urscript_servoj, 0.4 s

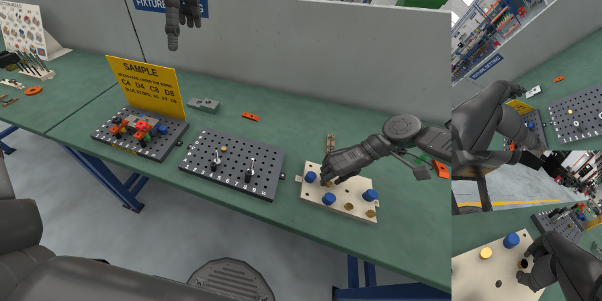R joints 88 56 -104 88 128 -69 -91, 420 -250 39, 0 0 -100, -34 94 0, 18, tips 15 24 125, 15 70 126, 6 43 74, -10 40 66, -21 40 59. L joints 120 42 -72 103 87 -104 60, 429 165 430, 0 0 -100, -100 0 0, 96, tips 15 12 123, 21 -106 124, 4 -106 125, -13 -107 122, -28 -104 102. Torso joints 339. Base. Head 12 50. Camera 74 14 546, 62 13 -77, 20 -98 0
servoj([1.5285, 0.9717, -1.8197, 1.5360, 2.2314, -1.1993, -1.5807]) # right
rq_move(208) # right
set_thumb([0.015, 0.024, 0.125]) # right
set_index([0.015, 0.070, 0.126]) # right
set_middle([0.006, 0.043, 0.074]) # right
set_ring([-0.010, 0.040, 0.066]) # right
set_little([-0.021, 0.040, 0.059]) # right
servoj([2.0989, 0.7266, -1.2648, 1.7996, 1.5239, -1.8073, 1.0525]) # left
rq_move(0) # left
set_thumb([0.015, 0.012, 0.123]) # left
set_index([0.021, -0.106, 0.124]) # left
set_middle([0.004, -0.106, 0.125]) # left
set_ring([-0.013, -0.107, 0.122]) # left
set_little([-0.028, -0.104, 0.102]) # left
set_torso([0.339])
set_base([0.000, 0.000, 0.0000])
set_head([0.2052, 0.8696])

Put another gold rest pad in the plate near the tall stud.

servoj([1.5247, 0.9682, -1.8279, 1.5347, 2.2301, -1.1884, -1.5848]) # right
set_thumb([0.016, 0.024, 0.124]) # right
set_middle([0.006, 0.044, 0.073]) # right
set_ring([-0.010, 0.040, 0.065]) # right
set_little([-0.022, 0.039, 0.058]) # right
servoj([2.1000, 0.7261, -1.2645, 1.7981, 1.5246, -1.8084, 1.0518]) # left
set_torso([0.338])
set_base([0.000, 0.000, -0.0006])
set_head([0.2032, 0.8687])
